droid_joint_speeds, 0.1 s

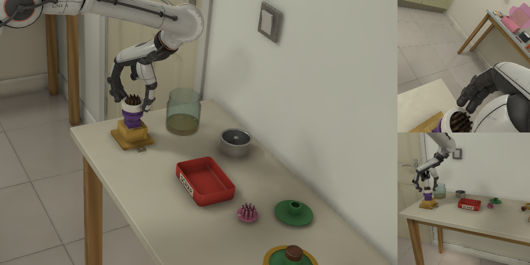R joints 8 43 66 -4 111 -161, 657 21 927, 0 1 -100, -37 93 1, 64, tips 22 23 177, 34 109 178, 9 108 178, -15 60 80, -31 60 72. Torso joints 465. Camera -93 -1206 1751, 53 66 -54, 81 -58 9

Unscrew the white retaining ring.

[0.05, -0.12, 0.19, 0.26, -0.30, 0.33, 0.52, 0.000, 0.000, 0.000, 0.000, 0.000, 0.000, 0.000, 0.000, 0.000, 0.010, -0.030, 0.030, 0.010, -0.030, 0.020, 0.000]
